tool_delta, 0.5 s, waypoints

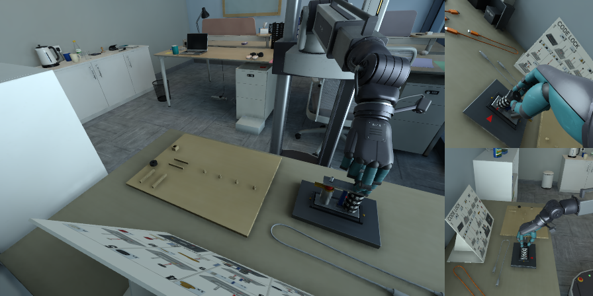R 279 332 304, -4 100 -3, -36 -4 -93, 17, tips 14 32 122, 24 64 123, 6 63 123, -8 30 72, -17 31 63. Base. Camera 443, -3 59 81, 100 6 0

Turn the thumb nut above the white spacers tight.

R500502500504494619485t503511497i499495499m500494498r500498494l500499495 B500500500
